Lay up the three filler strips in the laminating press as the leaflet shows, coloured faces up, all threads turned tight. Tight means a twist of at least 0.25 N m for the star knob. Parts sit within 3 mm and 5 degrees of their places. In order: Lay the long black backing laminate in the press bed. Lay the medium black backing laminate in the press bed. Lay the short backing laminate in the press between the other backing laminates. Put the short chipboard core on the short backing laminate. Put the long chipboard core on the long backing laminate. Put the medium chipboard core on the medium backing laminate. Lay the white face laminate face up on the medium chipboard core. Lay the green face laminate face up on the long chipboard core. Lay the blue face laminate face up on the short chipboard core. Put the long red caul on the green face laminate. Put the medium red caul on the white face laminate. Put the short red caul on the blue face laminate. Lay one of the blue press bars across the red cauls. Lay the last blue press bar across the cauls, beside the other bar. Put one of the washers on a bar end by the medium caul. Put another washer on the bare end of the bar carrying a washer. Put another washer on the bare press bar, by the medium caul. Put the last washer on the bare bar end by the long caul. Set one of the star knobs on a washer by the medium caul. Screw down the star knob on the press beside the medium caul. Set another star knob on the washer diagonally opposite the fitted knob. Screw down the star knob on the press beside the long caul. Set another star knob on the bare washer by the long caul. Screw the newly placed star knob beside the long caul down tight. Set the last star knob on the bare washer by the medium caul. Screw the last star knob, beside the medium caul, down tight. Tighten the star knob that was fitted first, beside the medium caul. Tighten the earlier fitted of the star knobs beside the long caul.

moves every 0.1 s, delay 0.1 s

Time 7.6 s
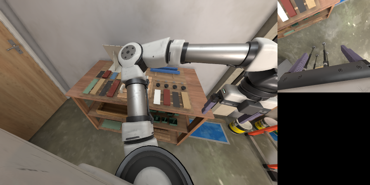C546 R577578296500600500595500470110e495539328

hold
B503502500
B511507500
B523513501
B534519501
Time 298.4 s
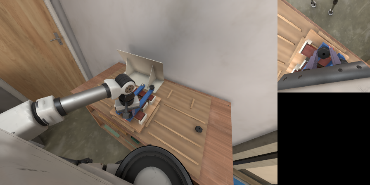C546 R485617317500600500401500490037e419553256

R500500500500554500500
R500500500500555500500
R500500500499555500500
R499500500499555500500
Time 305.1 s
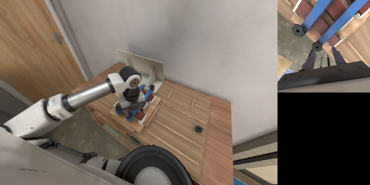C546 R497607316500600500589500546053e422557273

R563504493500486499500
R563507493500485499500e542469556
R563508493500485499500e547484560
R563509494500485499500e552499562
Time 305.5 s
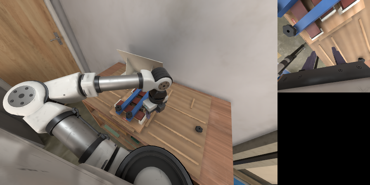C546 R524609314499600500576500565053e439546299

R563511494500485499500e558509560
R562511494500485499500e562504550
R562512493500485499500e565504542
R562513494500485499500e566513538
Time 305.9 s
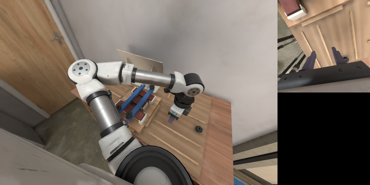C546 R551613311499600500560500580053e466547322

R562514494500486499500e568511530
R561516494500486500500e567505521
R555516495500487500500
R547516496501488499500
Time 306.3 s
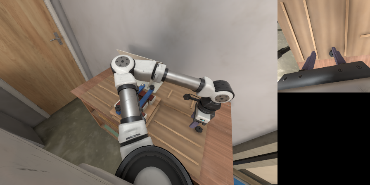C546 R578619309499600499542501591053e495551332

R533515498501491499500
R519513499500495499500
R508508500500497499500
hold
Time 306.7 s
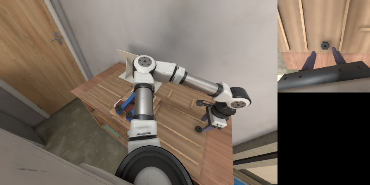C546 R590625308499600500531500595053e505553334

hold
hold
R501508502
R501516503
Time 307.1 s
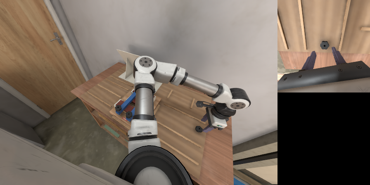C546 R590627308500600500530500595053e506553334

R501522502
R500524502500501500500
R500522501
R500519501
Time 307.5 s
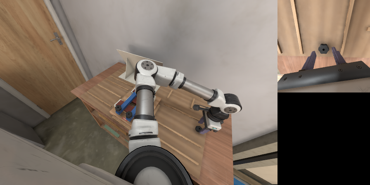C546 R591636309500600500531500595053e507558335

R500514500
R500510500
R500505500
hold
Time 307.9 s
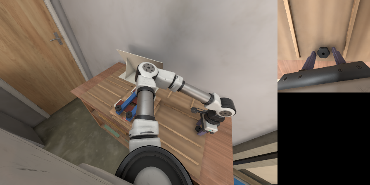C546 R591641309500600500531500595053e508561335

hold
R500500500501500500475
hold
hold
hold
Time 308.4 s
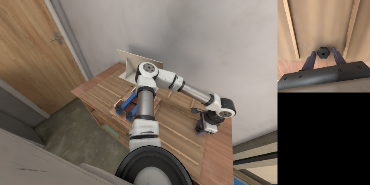C546 R591641309500600501531499595053e508560335

hold
hold
hold
hold
R500490500
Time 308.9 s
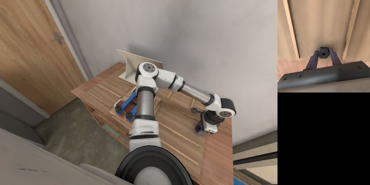C546 R591641309500600501531499595037e508560335

R499480501499499499500
R494470504499498499500
R488464510500496500500
R475465522500492501500
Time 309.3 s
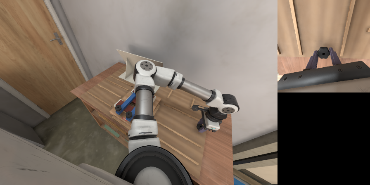C546 R589631311501600500529500596037e502554334

R462471534500489501500
R455476540499487500500
R455478541500487500500
R455480541500487501500
